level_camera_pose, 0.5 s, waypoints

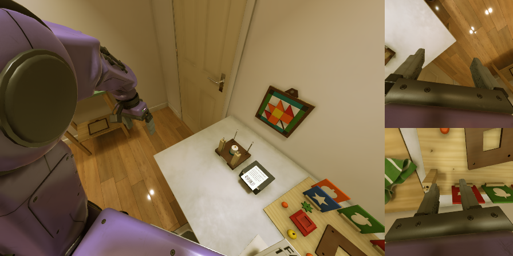R 711 554 -112, -1 100 0, -59 0 81, 42. L -210 385 354, 0 100 0, -95 0 30, 94. Base. Camera 714, 0 74 68, 100 0 0
R678639222499600500441500581042 L447596338500600500405500530094 B500500500

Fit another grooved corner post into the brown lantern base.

R687639212500600500450501587042 L447596339
